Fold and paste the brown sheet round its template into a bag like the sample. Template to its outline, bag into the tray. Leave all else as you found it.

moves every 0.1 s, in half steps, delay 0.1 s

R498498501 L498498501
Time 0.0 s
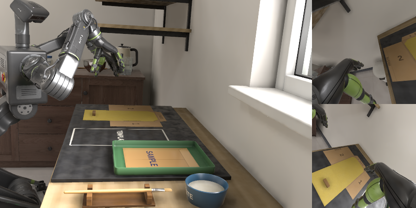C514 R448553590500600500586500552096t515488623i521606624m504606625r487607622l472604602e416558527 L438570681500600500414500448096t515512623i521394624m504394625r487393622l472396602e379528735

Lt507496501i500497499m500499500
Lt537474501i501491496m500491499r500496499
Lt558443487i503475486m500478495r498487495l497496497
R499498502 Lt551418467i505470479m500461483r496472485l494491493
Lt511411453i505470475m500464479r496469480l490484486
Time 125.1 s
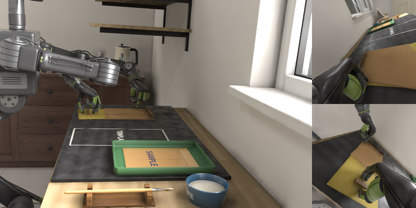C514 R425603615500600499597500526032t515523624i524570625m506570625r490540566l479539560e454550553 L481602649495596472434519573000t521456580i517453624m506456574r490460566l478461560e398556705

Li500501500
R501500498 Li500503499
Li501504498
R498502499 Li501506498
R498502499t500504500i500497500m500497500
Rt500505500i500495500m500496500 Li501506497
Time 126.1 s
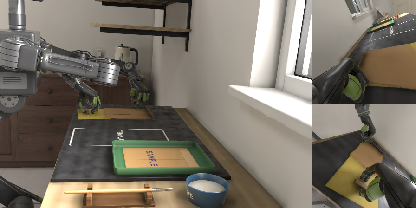C514 R426603616500600500597500526023t515528624i524566626m506566625r490540566l479539560e454551553 L481603649495596472434518573000t521456580i519461620m506456574r490460566l478461560e398556705

Rt500504500i500494500m500496500
Rt501504500i500496500m500496500 Li500502500
Rt501505500i500494500m500496500 Li500498501
Rt501500500i500494500m500496500
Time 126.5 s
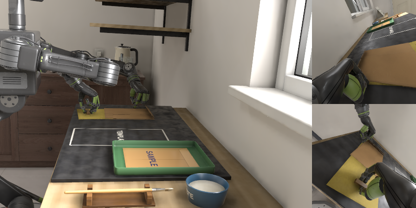C514 R425603616500600500596500527014t514531625i524559625m506560625r490540566l479539560e454550553 L480604649495596472434518573000t521457581i519464620m506456574r490460566l478461560e398557705

Ri499500500m500496501 Li499497501
R499500498m500496500 Li499498501
Rm500495500 Li499496502
Rt501509498i499494499m500497498
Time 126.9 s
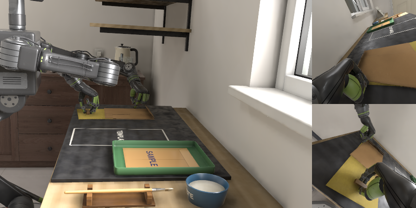C514 R426603616500600500596500527012t515530625i523558626m506557626r490540566l479539560e454550553 L480604649495596472434518573000t521456580i519464619m506456574r490460566l478461560e398557705

R499500498t502518495i499489497m499493496r500500497l500500497
Rt503525491i498486495m499490494 Li498495502
Rt502524491m499489494l501500497 Li498494503
R499502498i497487495r500500497l501501498 Li498493503
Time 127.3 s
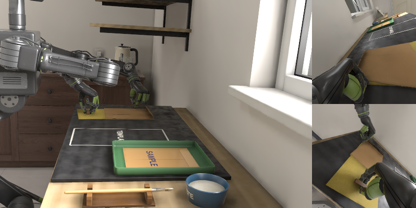C514 R426603616500600500596500527009t515532624i524556626m506556625r490540564l479539557e454550553 L480604649495596472434518573000t521456580i519464619m506456574r490460566l478461560e398556705

Rl501501498 Li497492504
R499500498r500500497l500500498 Li497491504
Rr500500497l500500498 Li497491504
Li497491504
Rr500501497l500501498 Li497490504
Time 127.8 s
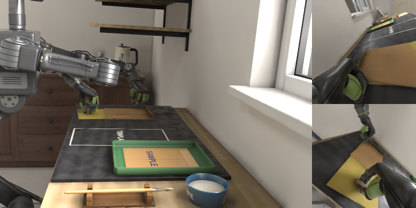C514 R425603616500600500596500527008t515533624i523556626m506556625r491540560l479540554e454550553 L480604649495596472434518573000t521456580i519463619m506456574r490460566l478461560e398556705

hold
Li497489505
Rr499501499l500501499
hold
Li497490504
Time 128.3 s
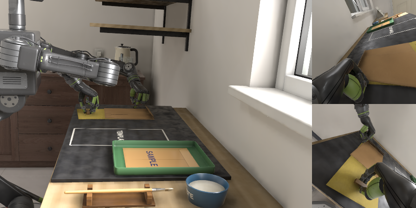C514 R425603616500600500596500527008t515533624i523556626m506556625r490541557l479541552e454550553 L480603649494596472434518573000t521456580i519462620m506456574r490460566l478461560e398556705

Rt502523492i498486495r500501499l500500499
Li497489504
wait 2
L499492496
L500476492i497490504
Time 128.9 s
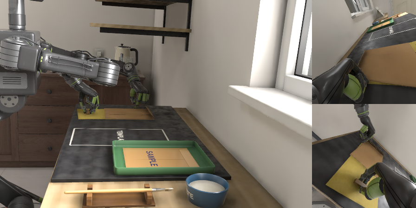C514 R426603616500600500596500526008t515532625i525555626m506556625r490542556l478542551e454550553 L480603649494596472434517573000t521456580i519460620m506456574r490460566l478461560e398556705

L504478478i497493503e509484498
R499500498 L505492464i499499501
L504510470i500501500
L502520486i501504499
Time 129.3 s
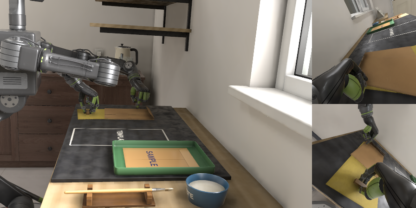C514 R426603616500600500596500526009t515532625i525555626m506555625r490542556l478542551e454551553 L481601645494596472434517573000t521456580i517450625m506456574r490460566l478461560e400554705

R498500501500502500500 L499516498i500502500
R497500503500504500500e499488512 Li500498501
R497500505500506500500e500480516 Li500498501
R498500506500506500500t501524491i496487494m500491495r500501500e500482515
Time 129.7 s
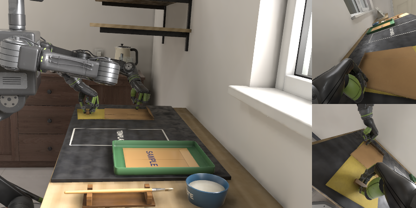C514 R425603616500600500597500525008t515532625i525555626m506555625r490542556l478542551e454550554 L481602643495596472434518573000t521456580i518454624m506456574r490460566l478461560e400555704

R498500508500506500500e500482516 Li499497501
R497498505500506500500e497484518
R497498505500504500500e498484514
R498498506500504500500e499486512
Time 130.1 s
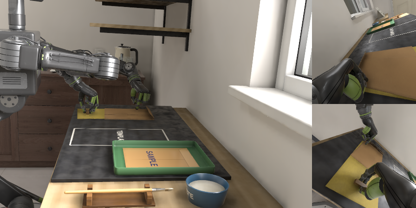C514 R425603617500600500598500520008t514532625i524555626m507556625r490543556l478542551e453546558 L481602644495596472434518573000t521456580i517454624m506456574r490460566l478461560e400555704

R499498504500504500500e499486510 Li499496501
Re498496506
hold
Li499495501
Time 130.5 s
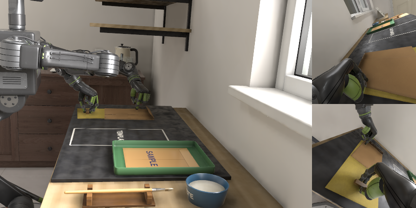C514 R425603618500600499598500518008t514532624i524555626m507556625r490543556l478542551e453544560 L481602644495596472434518573000t521456580i517454624m506456574r490460566l478461560e400555704

Rt504526490i497486494m499489495
Rt505533486i496482492m498486493 L498508499
Rt505534485 L498502499
R499498498m498485492e499490504 Li499494502
R499498498500502500500t505534484i494482491e498484508
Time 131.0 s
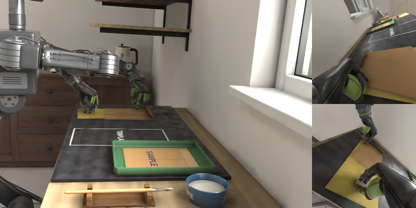C514 R425603618500600499598500518008t514532625i526554625m505556625r490543556l478542551e453544560 L481602644495596472434518573000t521456580i517454624m506456574r490460566l478461560e401555704

R496498499e497484510 Li499493502
R498498499500504500500e500484506 Li499494502
R499496498e498490506
R499496498500504500500e498492506
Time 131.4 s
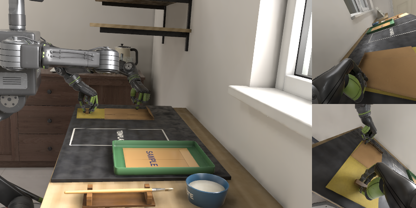C514 R424603618500600499599500516008t513532624i523555625m502556625r490543556l478542551e453540561 L481602644495596472434518573000t521456580i517452625m506456574r490460566l478461560e400555704

Re498490506
R499498498502502501500m503484491
Re499490502 Li499496501
R499498498500502500500
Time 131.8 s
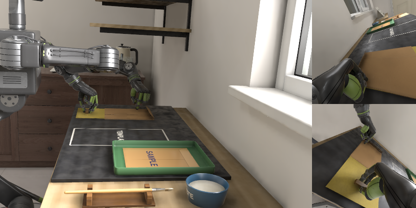C514 R424603618500600500599500514008t513532624i523555625m502555625r490543556l478542551e453539562 L481602644495596472434518573000t521456580i517452625m506456574r490460566l478461560e400555704

Li499497501
Li499496501
hold
R499500498500502500500
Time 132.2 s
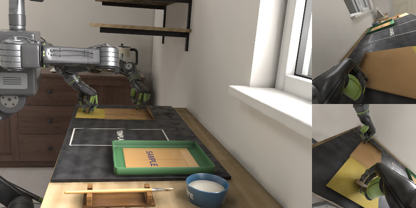C514 R424602618500600499599500513008t514532624i523555625m501555625r490543556l478542551e453538562 L481602644495596472434518573000t521456580i517452624m506456574r490460566l478461560e400555704

R499498498500504500500t505534485i496481491 L498502499i499494502
R498498499
L498500499
Rt503535485i492481490 L503480495500504500500
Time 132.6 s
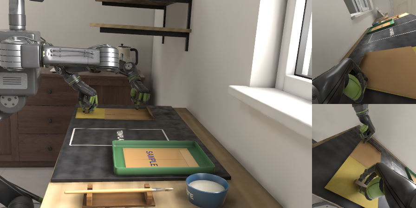C514 R424603618500600499599500512008t514531625i527553625m501555625r490543556l478542551e452538563 L481602644495596472434518573000t521456580i517451625m506456574r490460566l478461560e400555704

L513452491500508500500i499496501
L532446488i500502499
Rm504484490 L548464490502504501500i501504499
L554488491i501504499
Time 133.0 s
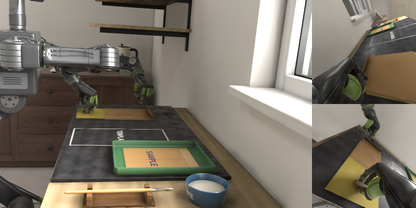C514 R424603618500600499599500511008t513531625i525553625m501555625r490543556l478542551e452538563 L486594642493596472437517576000t521456580i517449625m506456574r490460566l478461560e404553701

L547508494
Ri494481490m502485491 L528522497e520506470
L507530498e505510487
Rm500487493 L494530498e494514498
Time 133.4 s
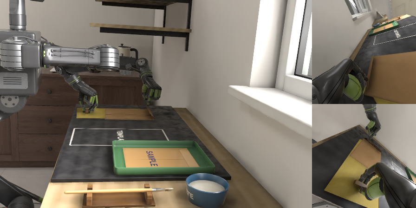C514 R424603618500600499599501511008t513531624i524553625m508555624r490543556l478542551e452538563 L495597642493596473438517576000t521456580i517452625m506456574r490460566l478461560e412553692

R499498498t506535485i496482491m496492497 L488528497e493516502
Rt509535485i496483492m496490496 L490524497e493514502
Rt511535485i497484492m499486493 L488532497e494516500
Rt511534485m499484492 L488534497
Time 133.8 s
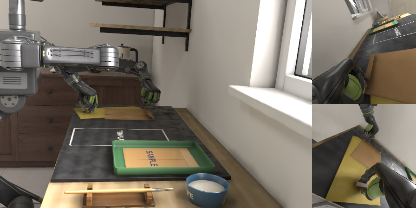C514 R424603618500600499599500512007t509533624i523552625m506557626r490543556l478542551e452538563 L494600641494596472437519576000t521456580i518452625m506456574r490460566l478461560e411555693

Ri496482491
Rt511534484m497486493
Li499500500
Rt511533486i498484492m497487494
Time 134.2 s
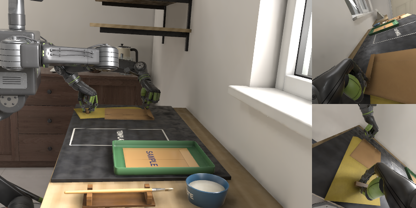C514 R424603618500600499599500512007t510532624i522553625m508557625r490543556l478542551e452538563 L494600641495596471437519575000t521456580i518452625m506456574r490460566l478461560e411555693

R501498498500504500500t511531487i498484492
R502498499500510500500t510529489i500485494e497492510
R502498499500512500500t508528489i503487495m501490495e498496508
R502498499500514500500t505527490m501492496
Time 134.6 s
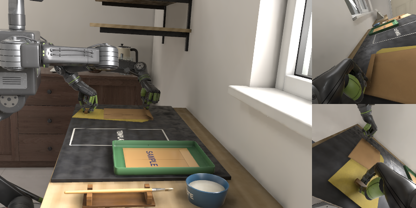C514 R424603618500600499600500508008t515532625i518555625m505554625r490543556l478542551e452537564 L494601641495596471437519576000t521456580i517452625m506456574r490460566l478461560e411556693

R501500498500514500500t501526490i498483492m500493496e499526502
R501500498500512500500t500525490m499494497
R503498497500512500500i499484493e498530499
R503498497500512500500t501524491
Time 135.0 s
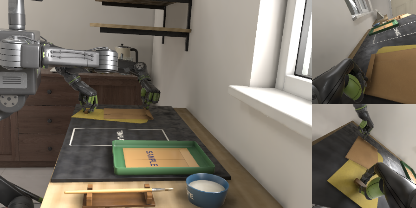C514 R425602618500600499600500498008t516532625i521556626m507555625r490543556l478542551e452541565 L494601641495596471437519576000t521456580i517452625m506456574r490460566l478461560e411555693

R503500497500512500500
R502498499500512500500i496484493
R501500498500508500500
R500500500
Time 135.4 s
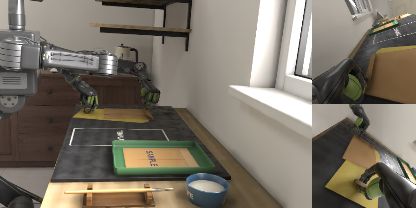C514 R425602618500600499599500488009t515532624i523555625m507556625r490543556l478542551e451545565 L494601641495596471437519576000t521456580i517452625m506456574r490460566l478461560e411556693

hold
R501498498t504524491i499486494
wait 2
R501498498500494500500i497485493
R499498498500488500500
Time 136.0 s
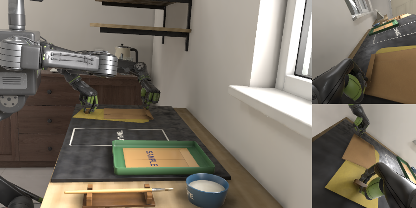C514 R425602618500600499599500489008t515532624i524555625m507556625r490543556l478542551e451545565 L494601641495596471437519576000t521456580i517452625m506456574r490460566l478461560e411556693

R498498499500486500500
R498498499500486500500e503480497
R498498499502486501500
R499498498502484501500e504476491
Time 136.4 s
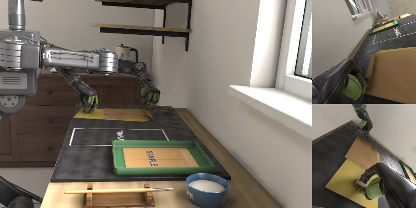C514 R425602618500600499600500499008t515532625i524555625m507556625r490543556l478542551e452542564 L494601641495596471437519576000t521456580i517452625m506456574r490460566l478461560e411555693

R499500498500484500500
R499498498500486500500 Li500501499
hold
hold
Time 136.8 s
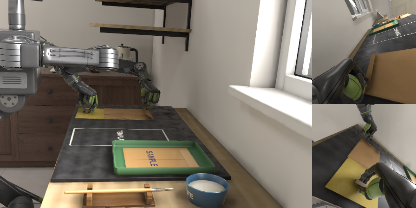C514 R424602617500600499600500509008t515532625i524555625m507556625r490543556l478542551e452539563 L494601641495596471437519575000t521456580i517452625m506456574r490460566l478461560e411555693

Li500502499
hold
Rt502518494i497488495m499494497 Li500501500
Rt501506498i499496498m500498499 Li500502499
R500498500t500499500i500501500m500501500 Li500502500
Rt500497500i500503500m500503500 Li500503499
